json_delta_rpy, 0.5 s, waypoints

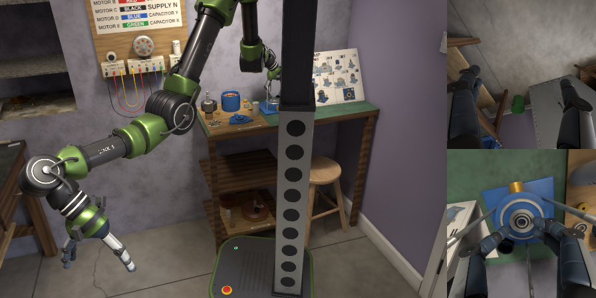R -2 -663 87, -1 2 -100, 94 34 0, 37, tips 0 -28 145, 12 26 147, -12 26 147. L 298 723 209, 0 0 -100, -100 0 0, 126, tips 0 75 145, 12 -74 147, -12 -74 147. Base. Camera -110 1235 806, 19 -85 -49, -98 -19 -5

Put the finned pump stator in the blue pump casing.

{"right": {"position": {"x": 1.0, "y": 0.2, "z": 23.0}, "rotation": {"roll": 0.1, "pitch": 0.0, "yaw": 0.0}, "grip": 0.44, "thumb": {"thumb_x": 0.0, "thumb_y": -13.0, "thumb_z": 0.0}, "index": {"index_x": 0.0, "index_y": 13.0, "index_z": 0.0}, "middle": {"middle_x": 0.0, "middle_y": 13.0, "middle_z": 0.0}}, "left": {"position": {"x": 0.0, "y": -0.1, "z": 0.1}, "rotation": {"roll": 0.0, "pitch": -0.1, "yaw": 0.0}}, "base": {"forward": 0.0, "left": -0.1, "turn_left": 0.0}}
